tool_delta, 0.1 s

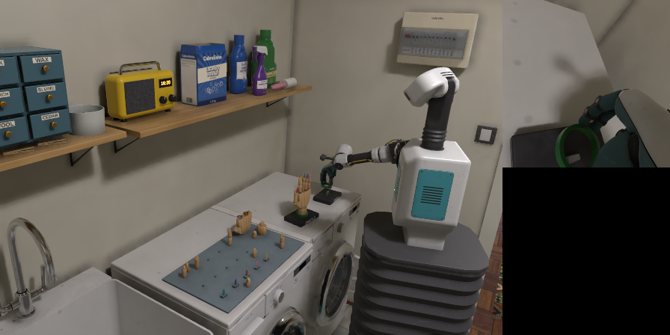R 421 825 1980, -4 100 -7, -28 5 96, 54, tips 14 12 125, 24 81 126, 6 80 125, -10 41 60, -22 40 55. Base. Camera 1761, 1 35 94, 100 -3 0

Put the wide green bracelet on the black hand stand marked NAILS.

R487504525495494500485t500506500i499499500m500496500r500500500l500501500 B500500500
